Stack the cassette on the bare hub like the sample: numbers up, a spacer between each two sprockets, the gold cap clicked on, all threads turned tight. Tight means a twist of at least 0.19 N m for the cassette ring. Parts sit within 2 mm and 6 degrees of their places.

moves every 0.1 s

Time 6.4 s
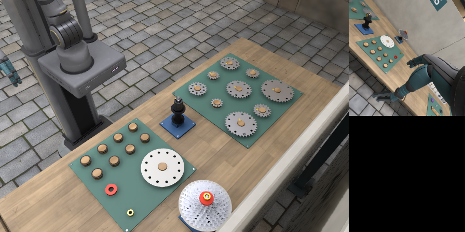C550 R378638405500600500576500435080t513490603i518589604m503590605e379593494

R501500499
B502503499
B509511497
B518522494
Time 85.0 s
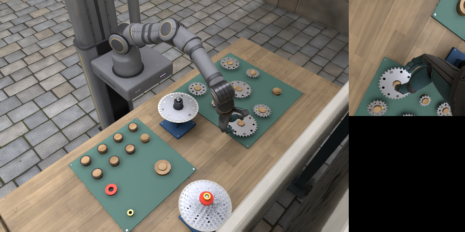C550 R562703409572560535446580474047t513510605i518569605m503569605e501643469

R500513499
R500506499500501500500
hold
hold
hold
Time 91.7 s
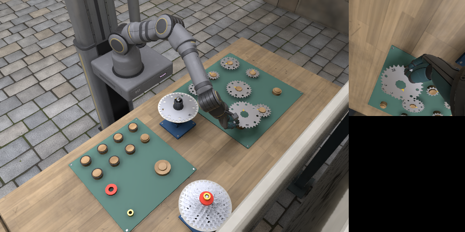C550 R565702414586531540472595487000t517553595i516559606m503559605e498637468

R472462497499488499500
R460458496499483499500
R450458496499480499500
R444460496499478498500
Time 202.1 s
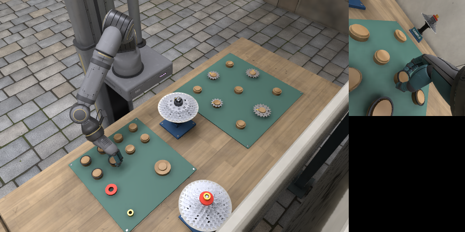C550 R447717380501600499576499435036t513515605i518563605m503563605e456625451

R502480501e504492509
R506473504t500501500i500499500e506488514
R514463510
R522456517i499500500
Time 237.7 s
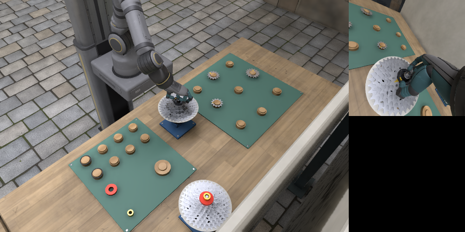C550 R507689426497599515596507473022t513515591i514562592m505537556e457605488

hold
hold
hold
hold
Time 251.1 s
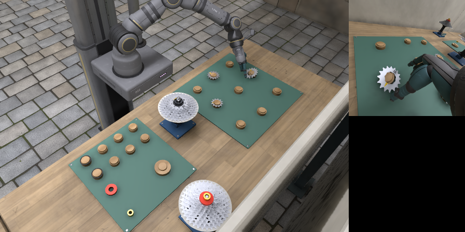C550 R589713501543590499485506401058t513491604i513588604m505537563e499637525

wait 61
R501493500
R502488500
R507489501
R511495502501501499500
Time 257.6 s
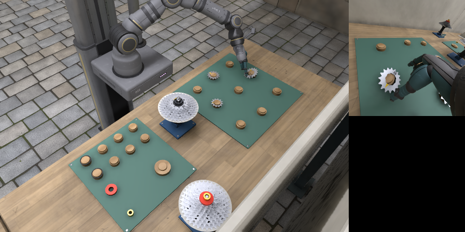C550 R590710502543590499485507401058t513491604i513588604m505537563e499636525

R512503502
R511508502
R507508501
hold
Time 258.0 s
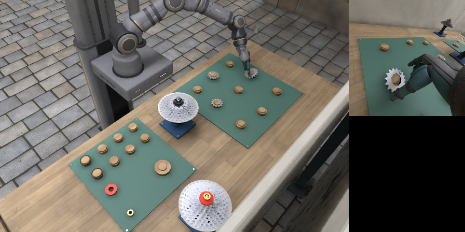C550 R594712502544590499484507402058t513491604i513588604m505537563e502640524

hold
hold
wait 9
R502504499
R504508499
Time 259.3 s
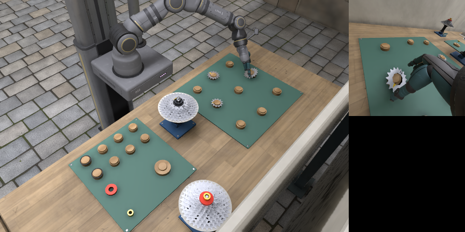C550 R594713503544590499484507402058t513491604i513588604m505537563e502641524

R506512499
R506514498
R507513498
R506513498
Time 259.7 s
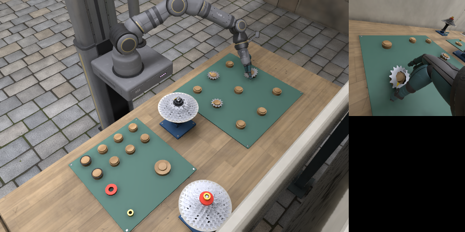C550 R596717502544590499484507402058t513491604i513588604m505537563e505645524

R504508499
hold
hold
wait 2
Rt500506501i500494501
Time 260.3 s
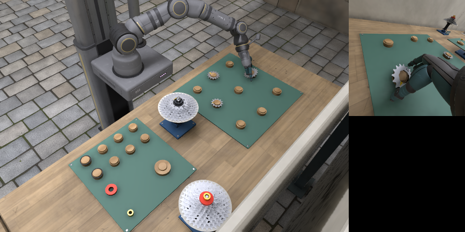C550 R597719502544590499484507402058t513491604i513587604m505537563e506647523

Rt500512501i500489501
Rt500515501i500486501
Rt500504500i500498500
Rt500502500i500498500m500500498
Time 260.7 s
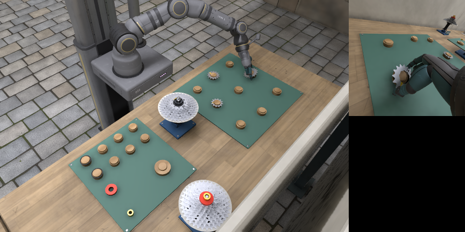C550 R597719502544590499484507402044t513501605i513578605m505537563e506647523

Ri500498501m500500497
Rt500504500i500494500
Rm500500497
hold
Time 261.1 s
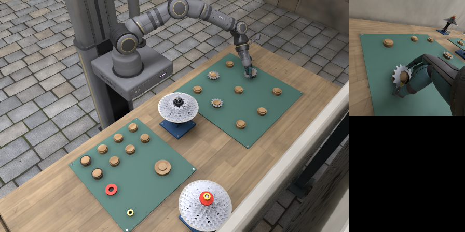C550 R597719502544590499484507402044t513500604i512577605m505537559e506647523

Rt500504501
Ri500497501
hold
hold
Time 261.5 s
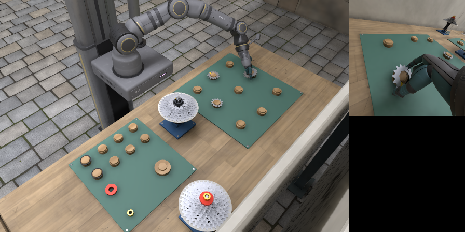C550 R597719502544590499484507402044t513501605i512577606m505537558e506647523

R500495499
R500490499
R500485499
R500483499
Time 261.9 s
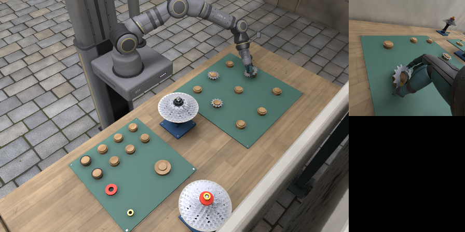C550 R597717502544590499484507402044t513500605i512577606m505537558e505646523

R500483500
R499485499
R499490499
R499494499
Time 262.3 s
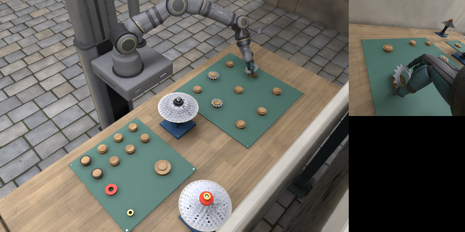C550 R597712502544590500484507402044t513500605i512577606m505537558e504644523

hold
hold
hold
R498493498500499500500
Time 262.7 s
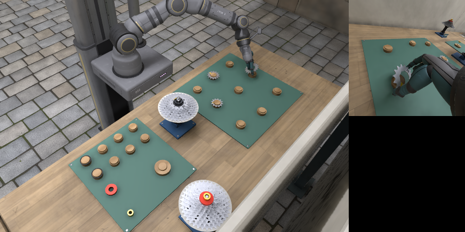C550 R597712502544590499484507402044t513500605i512577606m505537558e504644523

R496486496
R488477489500497501500
R480471481500495503500
R469468471500491505500
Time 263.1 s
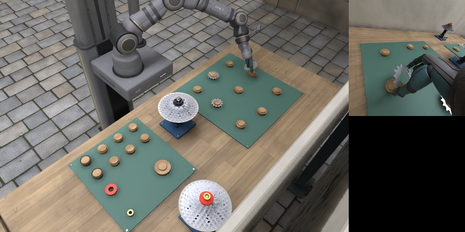C550 R594706500543590501487507401044t513500605i512577606m505537558e501637522

R461468464500487507500
R455470460499485509500
R452472458499484510500
R451475457499484510500
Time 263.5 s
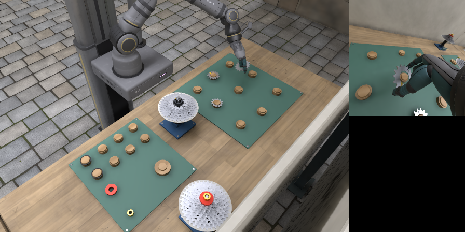C550 R579695486533594507504506400044t513500605i512577606m505537558e489621516

R450476456498484510500
R450478456498484509500
R450478456497484509500
R450480456497484509500
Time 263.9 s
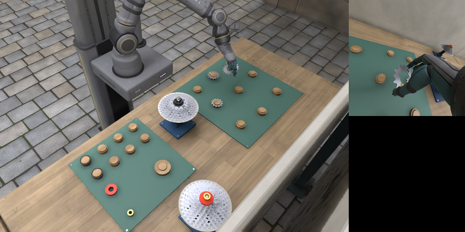C550 R562688472522597509522504402044t513500605i512577606m505537558e475610506

R449481455497484509500
R449482455496484509500
R449483455496484509500
R449484456495484509500
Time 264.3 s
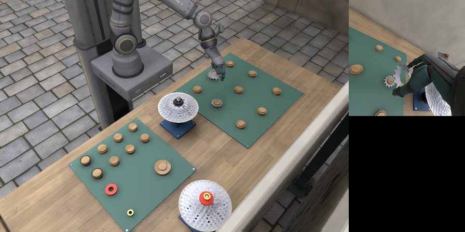C550 R545682458511599508539503408044t513500605i512577606m505537558e459605497

R449486455495484508500
R449487456494483508500
R448488455494484508500
R448490455494484508500e454507484
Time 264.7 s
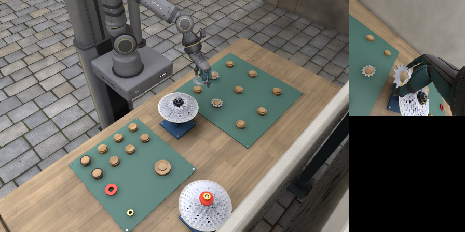C550 R528678443501600503555502417044t513500605i512577606m505537558e444604491

R448493456494484507500
R451498459495486506500
R456503463495488505500
R466509471
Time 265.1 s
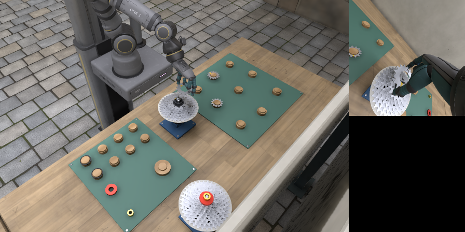C550 R512677430495600497567501426044t513500605i512577606m505537558e430607487

R477514479497495502500
R487517488
R494517494
R499516498
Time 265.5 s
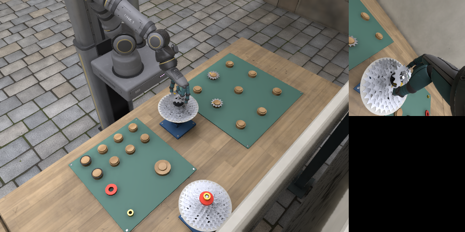C550 R507682426494600495569500428044t513500605i512577606m505537558e429608487

R500515499
hold
R500505499
hold
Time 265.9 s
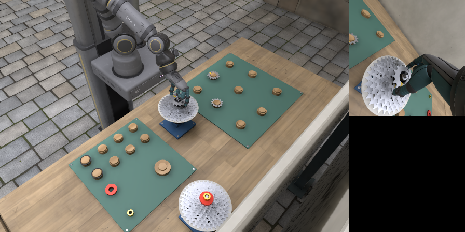C550 R507686426494600494569500428044t513500605i512577606m505537558e431607487

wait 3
R501500500
hold
R502501500
hold
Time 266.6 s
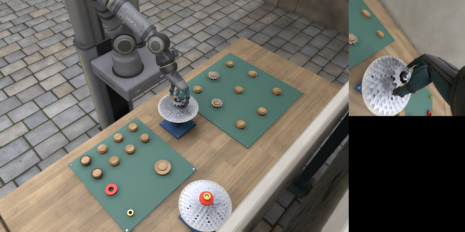C550 R507686426494600494569500428044t513500605i512577606m505537558e431607487

hold
hold
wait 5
R499500499505500496500e490505491
R498501498508500493500
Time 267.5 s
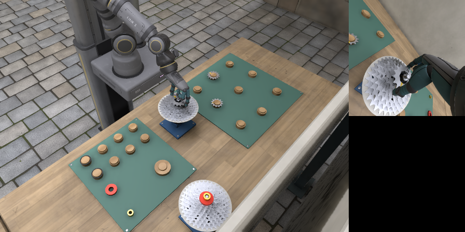C550 R508686426494600494569500428044t513500605i512577606m505537558e431607487

R498502497508500493500
R499502498506500495500
R500502499
hold
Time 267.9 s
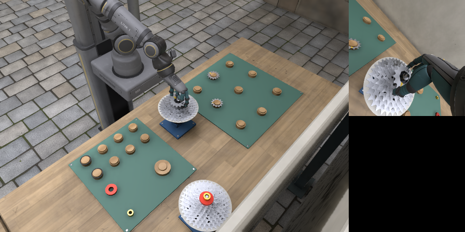C550 R507687426501600503569501428044t513500605i512577606m505537558e427609483

R501501500
R501500501499500501500
R502500501497500503500
R501501501495500504500
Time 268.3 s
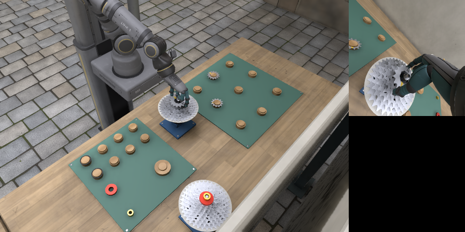C550 R507687426501600503569501428044t513500605i512577606m505537558e428609484

R501502500495500505500
R501502500495500505500
R501502500497500504500
hold
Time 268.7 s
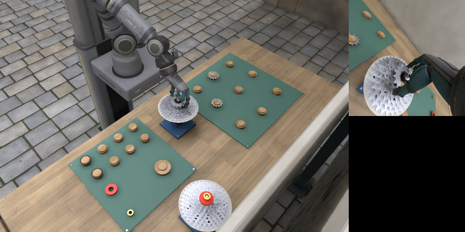C550 R507688426496600497569501428044t513501605i512577606m505537558e432607486

hold
hold
hold
hold
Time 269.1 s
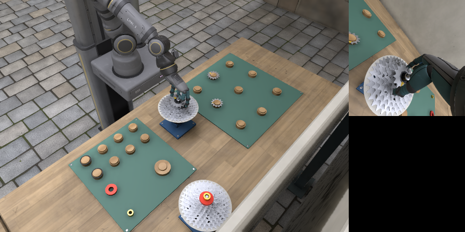C550 R508688426494600496569501428043t513501605i512577606m505537558e433607486

hold
hold
hold
R500501500498500502500
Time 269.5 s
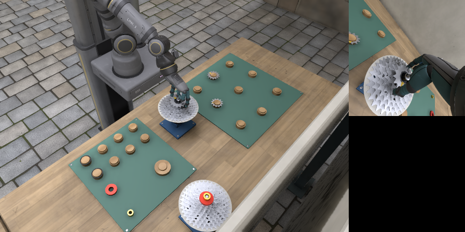C550 R508688427494600496569501428043t513501605i512577606m505537558e432607486

R501502500497499503500
R501502500497499503500
hold
R500500499499500501500
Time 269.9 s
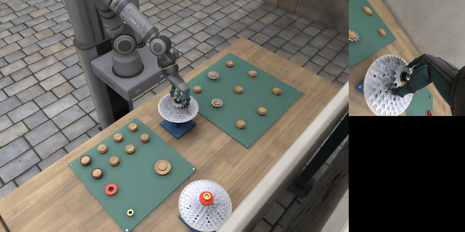C550 R508688427491599493570501428043t513501605i512577606m505537558e434606487

hold
hold
hold
hold
Rt500504500i501497500
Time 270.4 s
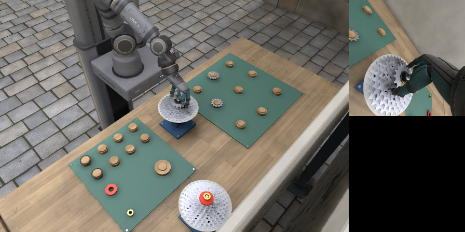C550 R508688426491599493570501428043t513501605i512577606m505537558e435606488

Rt500502500i501499500
Rt500498500i500504500m500500501
Rt500494500i500506500m500500503
Rt501492499i500508499m500500504
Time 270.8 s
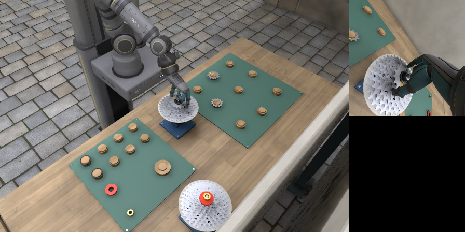C550 R507688426491599493570501428046t512499605i513579606m505537558e435606488

Rt500492499i500507499
Rt500494499i500506499
Rm500500501
hold
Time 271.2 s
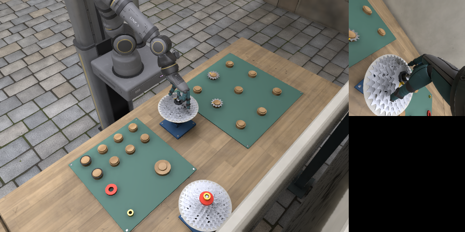C550 R508688426491599493570501428059t513490603i513588604m505536562e435606488

R500499499t500506501i500497501
R497494497t500510499i500493500
R493489493500499500500t500513494i500488493
R482486485501497499500t500513488i500488490
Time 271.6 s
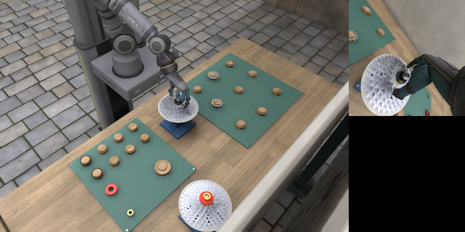C550 R506686425491599493570501429042t513502601i513576603m505536562e433607487

R471488476501495499500t500510489i500491489e464515487
R460493467501493499500t500506499i500495499m500500499e456522482
R452499460501491499500t500500498i500500498m499500500e452529478
R448505457502490499500t500502498i500500499m499500500e451536475
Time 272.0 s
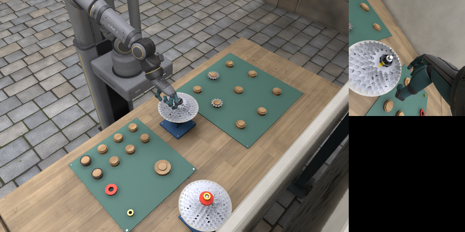C550 R496684417493600493575501434031t513509596i513570597m505536562e420613482

R446510455502489499500t500509496i501490496m500500499
R446514455502489499500t500499498i500501497m501500500
R446516455502489499500t500500499i500500499
R446517456502489499500t501506498i501494496m500500499
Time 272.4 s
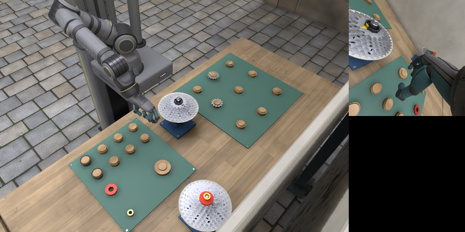C550 R478687402496600495582501443028t513511592i513568593m505536562e405627474

R446519456502488499500t500498499i500501498m500500501
R447521456501488499500
R448523457501489499500
R448525457502489499500e498535475
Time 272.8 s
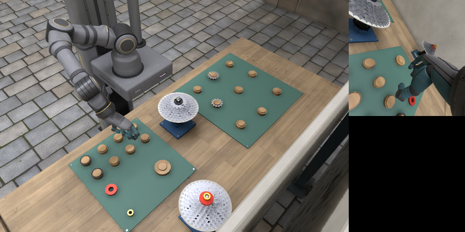C550 R458695386498600497590500456030t513510591i513569591m505536563e398642467

R449526458502489499500e507525473
R450528458502489500500e515520469
R452530460501489500500e520520467
R458531465501491500500e523520467
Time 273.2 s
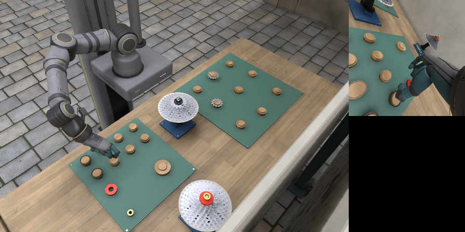C550 R442704373500600500595500468030t513509591i513569591m505536563e402651457

R466530471500493500500e523518471
R477526480500496500500e519514478
R486521488e514507486
R493513494500499501500
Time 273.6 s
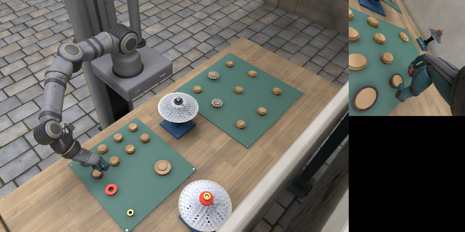C550 R434713367501600501596500472030t513509591i513569591m505536563e408656449

hold
hold
R500500500
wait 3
Re505491499
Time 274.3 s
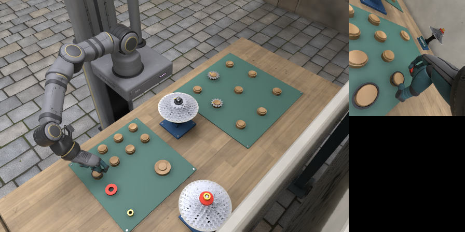C550 R433714366500600500596500473030t513509591i513569591m505536563e409656448

Re510485497
Re513481496
Re515482496
Re516483495
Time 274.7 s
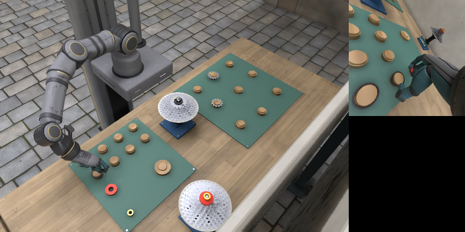C550 R434714366500600501596501473030t513509591i513569591m505536563e413651447

Re517485495
hold
hold
hold
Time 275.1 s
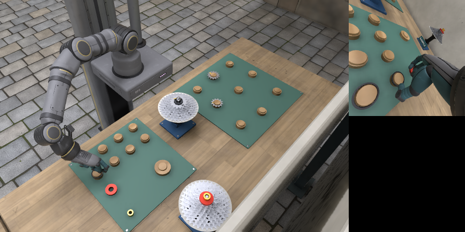C550 R433714366500600500596500473030t513509591i513569591m505536563e417647445

hold
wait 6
R501505500
R500509501
R500514501
